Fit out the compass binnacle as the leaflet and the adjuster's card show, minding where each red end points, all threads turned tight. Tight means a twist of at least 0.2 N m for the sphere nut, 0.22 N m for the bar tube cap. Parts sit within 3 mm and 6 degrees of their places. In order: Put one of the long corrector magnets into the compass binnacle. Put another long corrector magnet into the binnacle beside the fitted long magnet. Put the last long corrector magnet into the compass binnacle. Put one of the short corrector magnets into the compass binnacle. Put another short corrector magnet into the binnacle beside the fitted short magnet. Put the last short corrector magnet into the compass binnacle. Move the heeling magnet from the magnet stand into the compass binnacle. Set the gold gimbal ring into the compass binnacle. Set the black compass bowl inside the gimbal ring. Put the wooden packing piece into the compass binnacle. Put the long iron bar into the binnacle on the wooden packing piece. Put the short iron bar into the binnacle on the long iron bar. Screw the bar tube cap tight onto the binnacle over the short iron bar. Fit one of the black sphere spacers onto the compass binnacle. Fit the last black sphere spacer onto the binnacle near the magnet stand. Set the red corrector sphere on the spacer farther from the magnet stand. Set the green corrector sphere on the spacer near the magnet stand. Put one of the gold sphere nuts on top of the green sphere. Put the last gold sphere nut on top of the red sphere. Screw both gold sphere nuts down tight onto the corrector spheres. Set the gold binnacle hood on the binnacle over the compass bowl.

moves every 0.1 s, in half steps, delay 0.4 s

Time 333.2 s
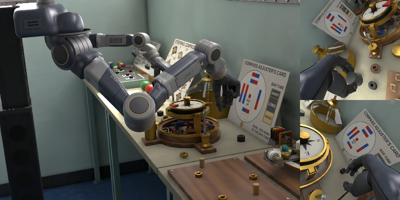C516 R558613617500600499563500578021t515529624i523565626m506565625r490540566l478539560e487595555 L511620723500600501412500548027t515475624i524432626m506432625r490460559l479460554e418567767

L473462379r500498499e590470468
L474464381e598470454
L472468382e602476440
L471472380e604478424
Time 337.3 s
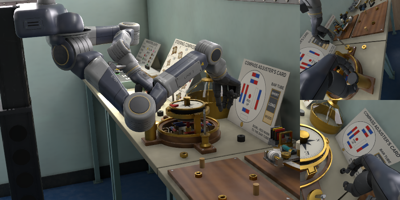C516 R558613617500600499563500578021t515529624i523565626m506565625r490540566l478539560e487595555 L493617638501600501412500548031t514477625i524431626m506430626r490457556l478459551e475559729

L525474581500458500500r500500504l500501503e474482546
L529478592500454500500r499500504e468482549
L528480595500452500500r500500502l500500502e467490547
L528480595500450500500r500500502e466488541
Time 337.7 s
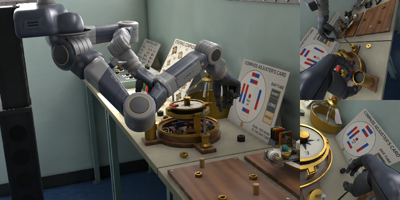C516 R558613617500600500563500578021t515529624i523565626m506565625r490540566l478539560e487595555 L495613642501600502408500540041t514481625i524425626m506425626r490458559l478459553e474557731

L530482594500450500500e466488541
L530484594500450500500r500501501l500500502e468492535
L530484594500450500500r500501501e471496529
L530488594500450500500l501500501e473494525
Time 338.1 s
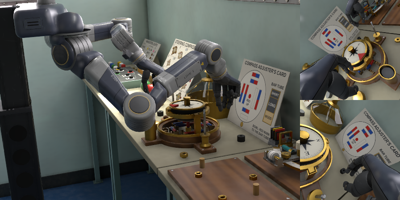C516 R558613617500600499563500578021t515529624i523565626m506565625r490540566l478539560e487595555 L501609660500600501400500510042t515482625i524425626m506425626r490459564l478460556e467554741

L528494595500450500500r500500501e476496519
L528502595502450499500e480500517
L530508594502450499500e483506515
L531524591500452500500e487516513
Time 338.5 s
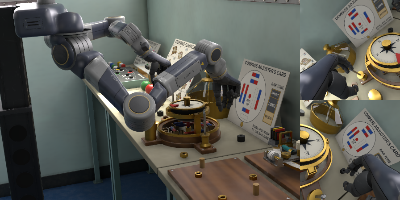C516 R558613617500600499563500578021t515529624i523565626m506565625r490540566l478539560e487595555 L508605681500600500404500471042t515482625i524425626m506425626r490459565l478460559e459552749

L528542586500454500500e489526509
L523562577502460499500e497530502
L520580565502466499500e501540497
L516592546499476498500e501550495
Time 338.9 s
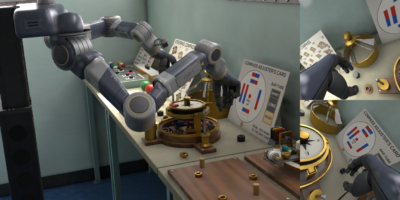C516 R558613617500600499563500578021t515529624i523565626m506565625r490540566l478539560e487595555 L516606705500600500425500433042t515482625i524425626m506425626r490460566l479460559e454552753

L507598528499484498500e500552493
L501584513502492499500e505546488
L499558503e504530491
L497528499
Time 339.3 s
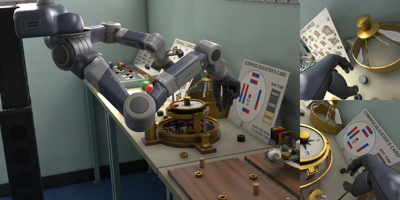C516 R558613617500600499563500578021t515529624i523565626m506565625r490540566l478539560e487595555 L521621721500600500448500415042t515482625i524425626m506425626r490460566l479460559e453559754

L497508499
hold
hold
hold
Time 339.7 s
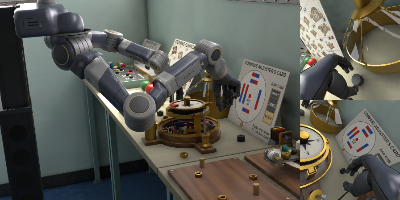C516 R558613617500600499563500578021t515529624i523565626m506565625r490540566l478539560e487595555 L522638724500600500452500412042t515482625i524425626m506425626r490460566l479460559e453569752

hold
L499498498
hold
L499498498
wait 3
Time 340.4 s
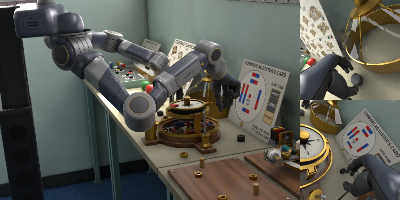C516 R558613617500600499563500578021t515529624i523565626m506565625r490540566l478539560e487595555 L522638723500600500452500412042t515482625i524425626m506425626r490460566l479460559e453569752

L497506502
L498514504
L498524501
L498530501
L498520501
